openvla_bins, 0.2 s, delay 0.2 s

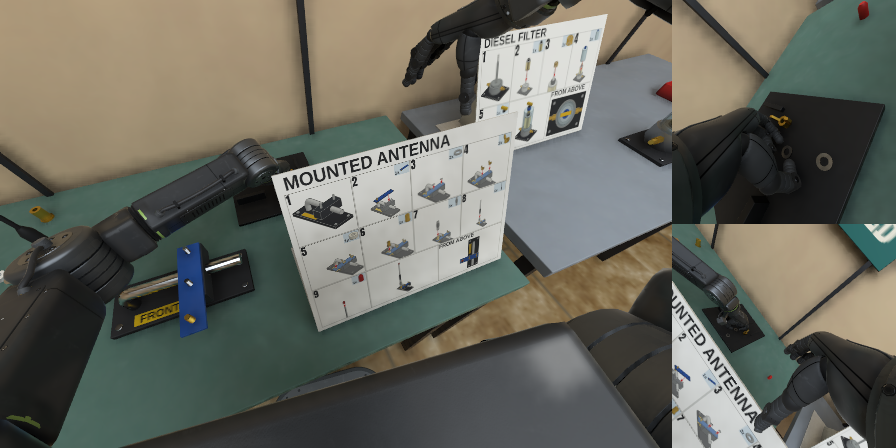R 141 -186 365, -1 58 82, -63 -64 45, 81, tips 13 -10 103, 18 89 104, 3 90 105, -11 90 102, -24 88 86. L -134 -91 683, 0 57 82, -10 82 -57, 14, tips 14 -20 90, 14 -58 91, 5 -37 63, -8 -34 56, -18 -33 50. Base. Head -14 55. Camera 512, 0 -57 -82

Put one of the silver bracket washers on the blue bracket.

128 128 128 128 128 128 255 128 128 128 128 128 128 128 128 128 128 128 128 128 128 128 128 128 128 128 128 128 24 128 128 128 128 129 128 128 128 128 128 128 128 128 128 128 128 128 128 128 128
